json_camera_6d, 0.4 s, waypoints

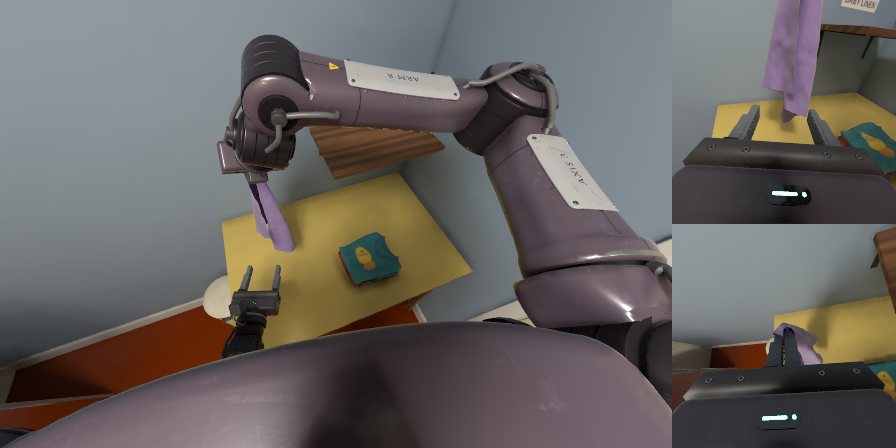R -189 -125 484, -45 -7 89, 88 -17 43, 2. L -204 132 634, -2 -72 69, 100 -2 1, 69. Base. Camera 843, 0 -55 -83
{"right": {"position": [-0.189, -0.125, 0.484], "rotation": [-0.123, -0.983, -0.137, 0.885, -0.171, 0.434], "gripper": 0.002}, "left": {"position": [-0.204, 0.132, 0.634], "rotation": [-0.009, -0.690, -0.724, 1.000, -0.021, 0.007], "gripper": 0.069}, "base": [0.000, 0.000, 0.000]}

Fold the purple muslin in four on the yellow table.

{"right": {"position": [-0.189, -0.125, 0.484], "rotation": [-0.122, -0.983, -0.136, 0.885, -0.170, 0.434], "gripper": 0.000}, "left": {"position": [-0.204, 0.132, 0.634], "rotation": [-0.009, -0.690, -0.724, 1.000, -0.021, 0.007], "gripper": 0.069}, "base": [0.000, 0.000, 0.000]}
